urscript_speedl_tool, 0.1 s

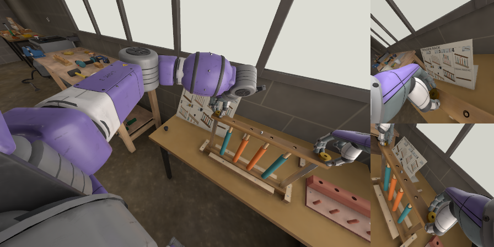R 457 358 215, -1 100 -1, 14 1 99, 31, tips 15 24 124, 24 70 125, 7 70 125, -10 40 66. L 151 357 444, 0 100 0, 29 0 -96, 31, tips 15 -24 124, 24 -70 126, 6 -70 126, -10 -40 66. Base. Head 37 44. Camera 665, 0 70 72, 100 0 0

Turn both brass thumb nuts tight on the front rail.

speedl(in_tool([-0.003, 0.009, -0.005, 0.01, 0.02, -1.12]), a=5) # right
rq_move(189) # right
set_thumb([0.000, -0.010, 0.000]) # right
set_index([0.000, 0.020, 0.000]) # right
set_middle([-0.010, 0.020, 0.000]) # right
set_ring([0.000, 0.000, 0.000]) # right
speedl(in_tool([0.007, 0.008, 0.003, -0.05, 0.03, -1.10]), a=5) # left
rq_move(196) # left
set_thumb([0.000, -0.010, 0.000]) # left
set_index([0.000, 0.000, 0.000]) # left
set_middle([0.000, 0.000, 0.000]) # left
set_ring([0.000, 0.000, 0.000]) # left
set_base([0.000, 0.000, 0.00])
set_head([0.00, 0.00])
